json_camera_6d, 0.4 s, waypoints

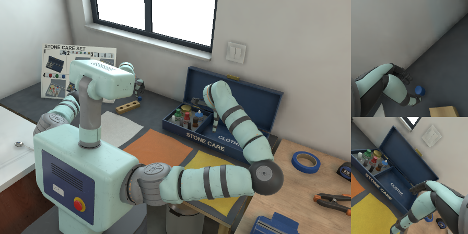R 167 25 1048, -3 82 57, 54 -47 70, 81, tips 13 -10 103, 18 89 104, 3 90 105. L -203 -133 1584, -3 82 57, -42 51 -75, 38, tips 12 -14 105, 18 -64 105, 3 -64 106. Base. Camera 849, 3 -82 -57
{"right": {"position": [0.167, 0.025, 1.048], "rotation": [-0.843, -0.332, 0.424, 0.537, -0.470, 0.700], "gripper": 0.081, "thumb": [0.013, -0.010, 0.103], "index": [0.018, 0.089, 0.104], "middle": [0.003, 0.090, 0.105]}, "left": {"position": [-0.203, -0.133, 1.584], "rotation": [0.908, 0.262, -0.327, -0.417, 0.510, -0.752], "gripper": 0.038, "thumb": [0.012, -0.014, 0.105], "index": [0.018, -0.064, 0.105], "middle": [0.003, -0.064, 0.106]}, "base": [0.000, 0.000, 0.000]}

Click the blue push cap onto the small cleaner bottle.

{"right": {"position": [0.167, 0.025, 1.048], "rotation": [-0.843, -0.332, 0.424, 0.537, -0.471, 0.700], "gripper": 0.081, "thumb": [0.013, -0.010, 0.103], "index": [0.018, 0.089, 0.104], "middle": [0.003, 0.090, 0.105]}, "left": {"position": [-0.204, -0.115, 1.595], "rotation": [0.912, 0.258, -0.320, -0.410, 0.512, -0.755], "gripper": 0.038, "thumb": [0.013, -0.015, 0.105], "index": [0.017, -0.064, 0.105], "middle": [0.003, -0.064, 0.106]}, "base": [0.000, 0.000, 0.000]}
